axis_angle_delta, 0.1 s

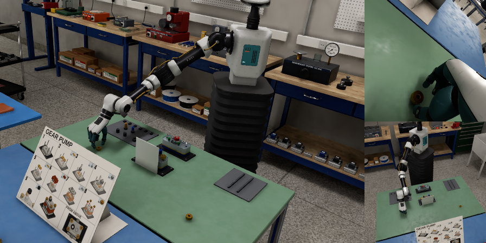R 348 -739 34, 0 0 -100, 79 -61 0, 22, tips 15 21 125, 15 73 126, 7 44 74, -10 40 66, -21 39 60. Base. Camera 1852 -406 905, -90 4 -43, 0 100 9

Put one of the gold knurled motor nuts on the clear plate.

position: -0.1 0.1 -1.3; gripper: 2.2; thumb: 0.0 0.0 0.0; index: 0.0 -0.1 0.0; middle: 0.0 0.0 0.0; ring: 0.0 0.0 0.0; little: 0.0 0.0 0.0
base: 0.0 0.0 0.0
